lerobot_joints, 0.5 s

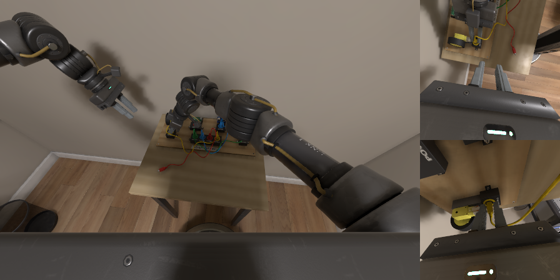R joints 75 -21 -81 25 -61 2 47, 600 188 853, 6 49 -87, -99 12 0, 17. L joints 103 49 -101 89 -72 31 38, 549 301 1015, -5 -46 -89, -99 12 0, 25. Torso joints 736. Base. Head 0 54. Camera 123 0 1422, 59 0 -81, 0 -100 0
{"right_j1.pos": 75.3, "right_j2.pos": -20.9, "right_j3.pos": -81.4, "right_j4.pos": 25.2, "right_j5.pos": -60.5, "right_j6.pos": 1.6, "right_j7.pos": 47.3, "right_grip.pos": 15, "left_j1.pos": 102.5, "left_j2.pos": 48.9, "left_j3.pos": -101.0, "left_j4.pos": 89.1, "left_j5.pos": -71.7, "left_j6.pos": 30.7, "left_j7.pos": 38.2, "left_grip.pos": 23, "t1.pos": 735.9, "forward.pos": 0.0, "left.pos": 0.0, "turn_left.pos": 0.0, "pan.pos": 0.0, "tilt.pos": 54.1}

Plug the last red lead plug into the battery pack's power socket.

{"right_j1.pos": 79.0, "right_j2.pos": -7.6, "right_j3.pos": -72.9, "right_j4.pos": 53.8, "right_j5.pos": -70.6, "right_j6.pos": -5.3, "right_j7.pos": 51.2, "right_grip.pos": 15, "left_j1.pos": 102.4, "left_j2.pos": 49.0, "left_j3.pos": -101.0, "left_j4.pos": 89.1, "left_j5.pos": -71.7, "left_j6.pos": 30.7, "left_j7.pos": 38.1, "left_grip.pos": 23, "t1.pos": 736.2, "forward.pos": 0.0, "left.pos": 0.0, "turn_left.pos": 0.0, "pan.pos": 0.0, "tilt.pos": 54.1}
